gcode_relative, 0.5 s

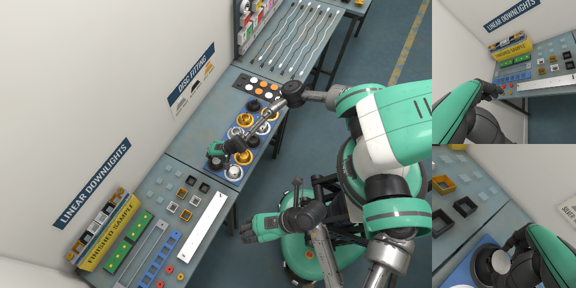R 584 -181 52, 1 -1 -100, 94 -33 1, 23, tips 15 20 124, 15 73 125, 6 44 71, -10 40 63, -21 39 58. L 413 220 387, 0 0 -100, -100 0 0, 96, tips 15 12 123, 21 -106 124, 4 -106 125, -13 -107 122, -28 -104 102. Base. Camera 488 451 1318, 7 -49 -87, -100 -2 -7

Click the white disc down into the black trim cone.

T1 G91 G1 X0.0 Y0.0 Z0.0 A0.0 B0.0 C0.0 S28.6
T1 M100 (thumb) -0.2 -5.4 0.1
T1 M100 (index) 0.0 4.3 0.1
T1 M100 (middle) 0.0 0.0 2.1
T1 M100 (ring) 0.0 -0.1 1.2
